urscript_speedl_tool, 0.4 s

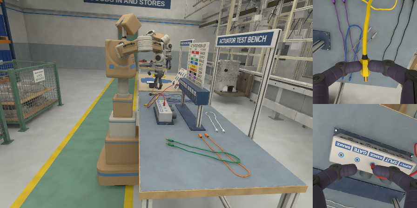R 27 310 1294, 1 100 0, -38 0 93, 22, tips 0 -20 130, 0 19 131. L 139 219 1821, 8 100 3, -30 0 96, 7, tips 0 12 130, 0 -12 130. Base. Camera 550, 2 32 95, 100 -5 0

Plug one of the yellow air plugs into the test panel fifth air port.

speedl(in_tool([-0.003, 0.010, -0.004, 0.01, 0.00, 0.00]), a=5) # right
rq_move(210) # right
set_thumb([0.000, 0.000, 0.000]) # right
set_index([0.000, 0.000, 0.000]) # right
speedl(in_tool([-0.002, 0.011, 0.002, 0.01, 0.00, 0.00]), a=5) # left
rq_move(255) # left
set_thumb([0.000, 0.000, 0.000]) # left
set_index([0.000, 0.000, 0.000]) # left
set_base([0.000, -0.029, -0.016])
